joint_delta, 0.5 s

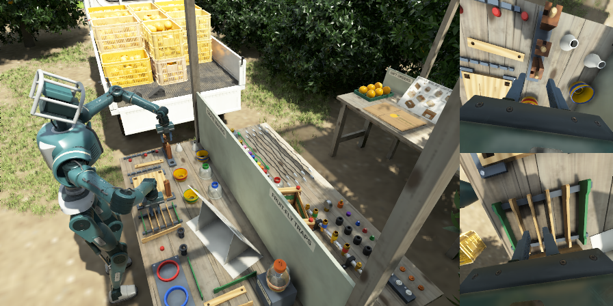R joints 89 62 -123 121 -110 62 -26, 337 -268 73, -1 0 -100, 100 0 -1, 26. L joints 101 35 -121 77 -74 68 -53, 546 240 173, 0 0 -100, 100 0 0, 44. Torso joints 491. Base. Camera 268 -1409 1297, 33 72 -61, 91 -41 0

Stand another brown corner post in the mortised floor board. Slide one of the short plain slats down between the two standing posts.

R462486494473467466509500 L434480492464473446503500 B500500500
